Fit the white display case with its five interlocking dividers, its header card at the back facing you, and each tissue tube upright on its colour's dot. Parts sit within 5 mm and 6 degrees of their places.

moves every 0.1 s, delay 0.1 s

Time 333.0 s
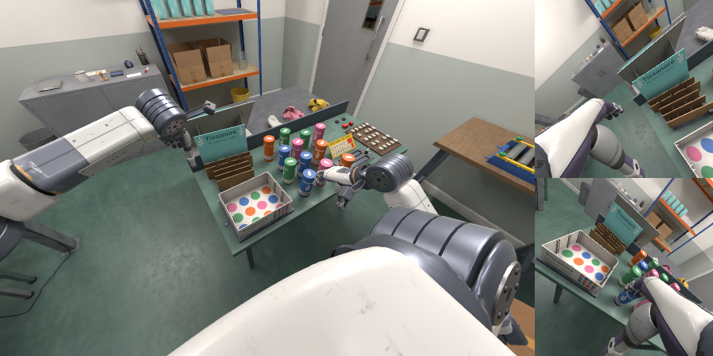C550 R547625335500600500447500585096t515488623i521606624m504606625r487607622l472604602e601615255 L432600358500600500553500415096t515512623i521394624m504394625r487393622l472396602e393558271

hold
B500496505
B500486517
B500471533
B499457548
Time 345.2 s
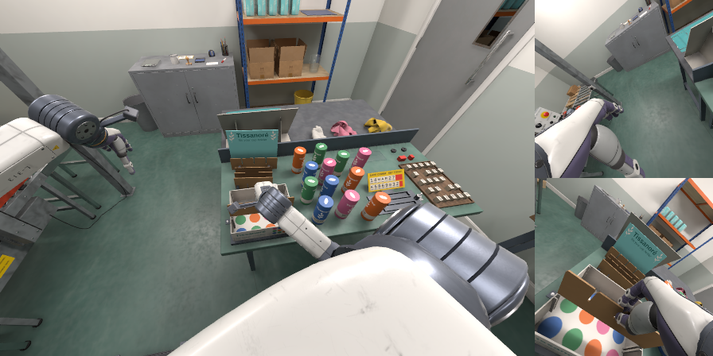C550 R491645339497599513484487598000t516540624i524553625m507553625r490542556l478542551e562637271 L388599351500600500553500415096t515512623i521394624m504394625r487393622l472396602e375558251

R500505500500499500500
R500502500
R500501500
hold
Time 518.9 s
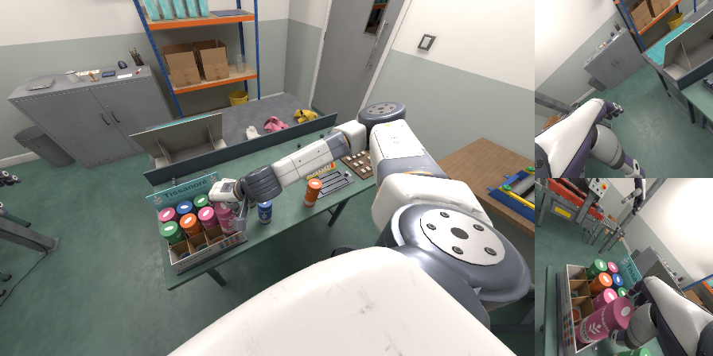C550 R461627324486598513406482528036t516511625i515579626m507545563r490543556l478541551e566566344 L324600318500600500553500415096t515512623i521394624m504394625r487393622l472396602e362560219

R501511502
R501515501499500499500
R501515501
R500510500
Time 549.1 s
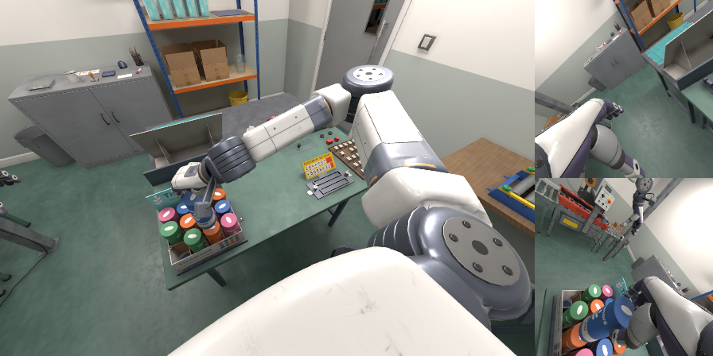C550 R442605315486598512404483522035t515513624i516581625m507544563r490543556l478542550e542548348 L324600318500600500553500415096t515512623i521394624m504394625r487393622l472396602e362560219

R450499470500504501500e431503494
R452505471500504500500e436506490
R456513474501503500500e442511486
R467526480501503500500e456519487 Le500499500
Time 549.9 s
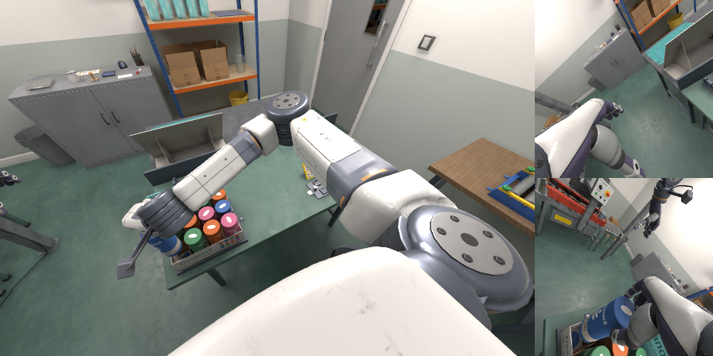C550 R418624301487598514406483528035t515513624i516581625m507545563r490543556l478542550e509562342 L324600318500600500553500415096t515512623i521394624m504394625r487393622l472396602e362560219

R500513500
hold
hold
hold
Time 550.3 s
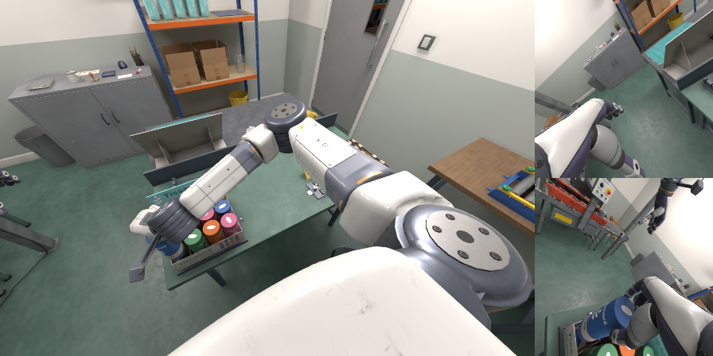C550 R418627301486598514406483528035t515513624i516581625m507545563r490543556l478542550e509565342 L324600318500600500553500415096t515512623i521394624m504394625r487393622l472396602e362560219

hold
hold
hold
R502505502
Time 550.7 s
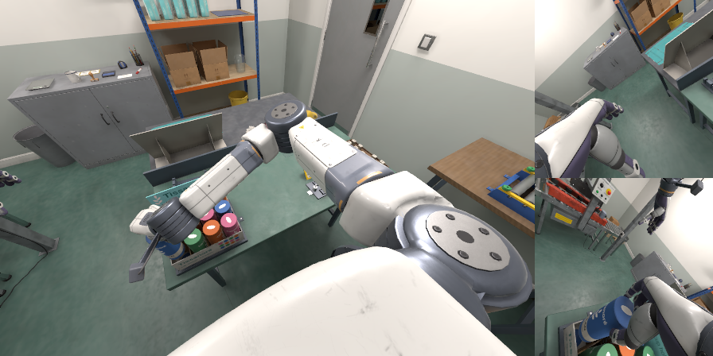C550 R418627301486598514406483528035t515513624i516581625m507545563r490543556l478542550e509565341 L324600318500600500553500415096t515512623i521394624m504394625r487393622l472396602e362560218

R504511503499499499500
R504516503
R502515501
R501511500
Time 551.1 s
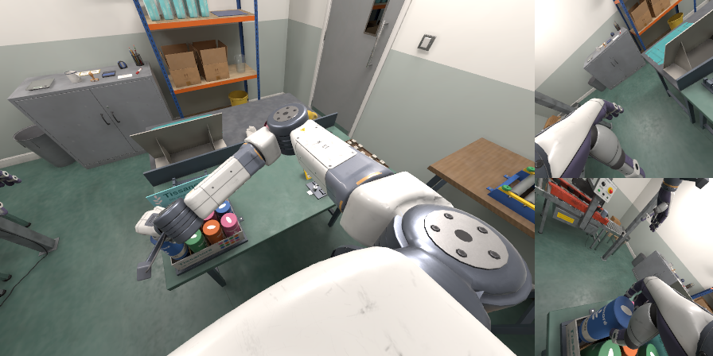C550 R419632302487598512405484528035t515513624i516581625m507545563r490543556l478542550e511568342 L324600318500600500553500415096t515512623i521394624m504394625r487393622l472396602e362560218

R500505500
hold
hold
hold
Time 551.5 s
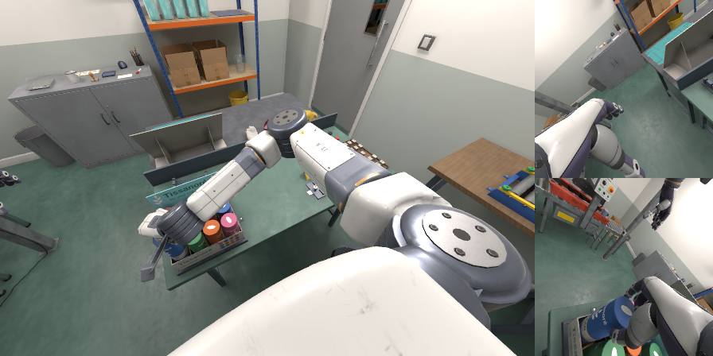C550 R419634302487598513405484528035t515513624i516581625m507545563r490543556l478542550e511569342 L324600318500600500553500415096t515512623i521394624m504394625r487393622l472396602e362560219

R500512500e498506498
R500525500e498515496
R500535499e498522494
R500535500e499522494
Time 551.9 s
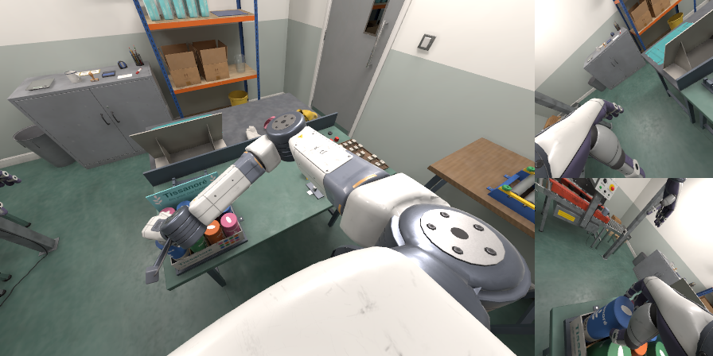C550 R419642302487598512405484528035t515513624i516581625m507545563r490543556l478542550e510574340 L324600318500600500553500415096t515512623i521394624m504394625r487393622l472396602e362560219

R501530500
R501523500t502513499i500489499
R500512500
Rt501510499i500491499
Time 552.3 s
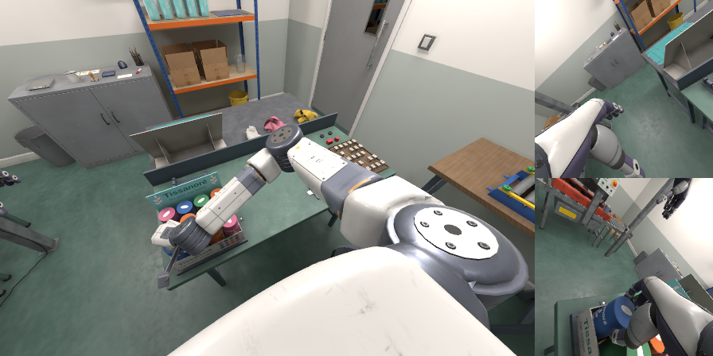C550 R419651302487598512405484528035t516513625i515581625m507545563r490543556l478542550e511580339 L324600318500600500553500415096t515512623i521394624m504394625r487393622l472396602e362560219

Rt500503500i501497500
Rt499499500i501501500
Rt499496500i500503500
R500500500t499495500i500504500
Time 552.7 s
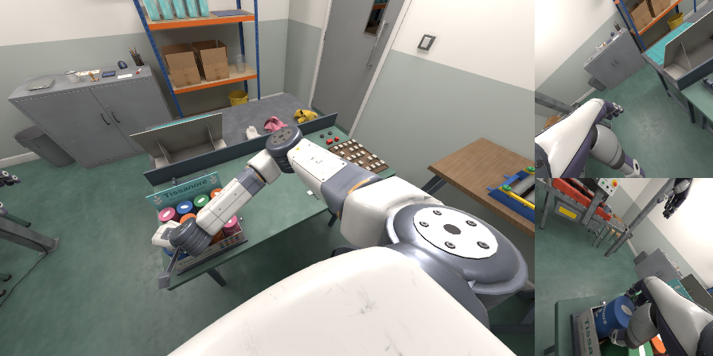C550 R419651302487598513405484528038t515511625i516583625m507545563r490543556l478542550e511580339 L324600318500600500553500415096t515512623i521394624m504394625r487393622l472396602e362560219

hold
Rt500498500m500499503r500499502l500499502
Rm500500506r500499504l500499503
R500492500m500500506r500497505l501498506
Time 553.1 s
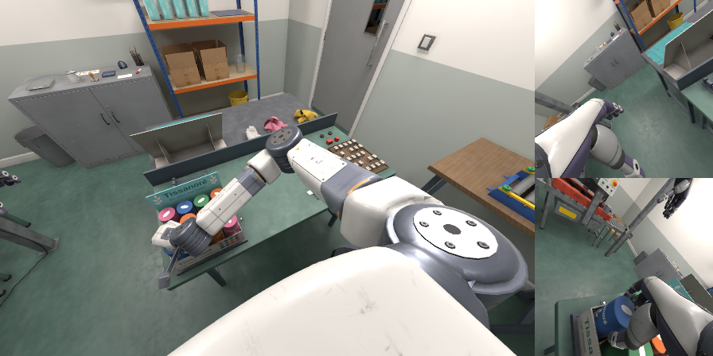C550 R419651302487598513405484528042t515507625i516586625m507544566r490542558l478541552e511580339 L324600318500600500553500415096t515512623i521394624m504394625r487393622l472396602e362560219

R500479500i499500500m500500506r500499506l500500504
R510470503t500488500i499512500m500499505l500500502e508479509
R528470508t500487500i500513500m500500504r500501503l500500502e524475515
R545476513i500510500r500500502e541478518
